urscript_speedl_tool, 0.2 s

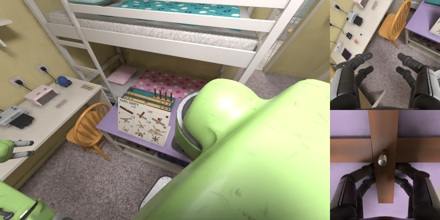R 373 846 540, -2 100 -2, 100 2 8, 37, tips 18 -26 146, 18 27 145, -18 27 146, -18 -27 147. L -562 415 137, -44 82 36, 90 38 23, 56, tips 18 36 146, 18 -36 146, -18 -36 146, -18 36 146. Base. Head -50 52. Camera 863, 0 79 61, 100 0 0

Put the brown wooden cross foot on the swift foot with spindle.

speedl(in_tool([-0.003, 0.000, 0.005, 0.00, 0.00, 0.00]), a=5) # right
rq_move(206) # right
set_thumb([0.000, -0.119, 0.050]) # right
set_index([0.000, 0.156, 0.078]) # right
set_middle([0.000, 0.154, 0.066]) # right
set_ring([0.000, -0.168, 0.080]) # right
speedl(in_tool([0.000, 0.000, 0.000, 0.00, 0.00, 0.00]), a=5) # left
rq_move(142) # left
set_thumb([0.000, 0.000, 0.000]) # left
set_index([0.000, 0.000, 0.000]) # left
set_middle([0.000, 0.000, 0.000]) # left
set_ring([0.000, 0.000, 0.000]) # left
set_base([0.000, 0.000, 0.00])
set_head([0.00, 0.00])
